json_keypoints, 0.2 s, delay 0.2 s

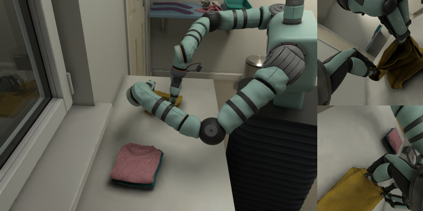R 438 177 900, 22 -35 -91, -2 93 -36, 0, tips 12 37 102, 16 43 105, 4 45 104. L 542 182 901, 18 -45 -87, -1 89 -46, 0, tips 12 -31 105, 18 -42 105, 2 -39 105. Base. Camera 200 1105 1542, 25 -78 -58, -95 -32 1
{"right": {"points": [411.6, 219.2, 1009.0, 438.2, 168.1, 903.3, 437.7, 186.7, 896.0], "thumb": [11.7, 37.0, 102.5], "index": [15.9, 43.4, 104.6], "middle": [3.5, 44.6, 104.1]}, "left": {"points": [520.2, 235.5, 1005.7, 541.9, 190.5, 896.1, 542.1, 172.7, 905.3], "thumb": [12.2, -31.3, 105.2], "index": [17.5, -41.9, 105.4], "middle": [2.0, -38.9, 105.4]}, "base": [0.0, 0.0, 0.000]}

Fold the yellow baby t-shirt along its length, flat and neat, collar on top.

{"right": {"points": [410.0, 230.1, 994.7, 438.0, 176.7, 890.5, 437.2, 195.1, 882.8], "thumb": [14.6, 48.9, 97.2], "index": [16.3, 33.1, 100.0], "middle": [3.9, 40.9, 102.1]}, "left": {"points": [518.9, 246.6, 991.2, 540.8, 199.7, 882.5, 541.2, 182.1, 892.0], "thumb": [15.1, -53.8, 95.5], "index": [16.1, -26.7, 98.4], "middle": [4.1, -31.8, 101.9]}}
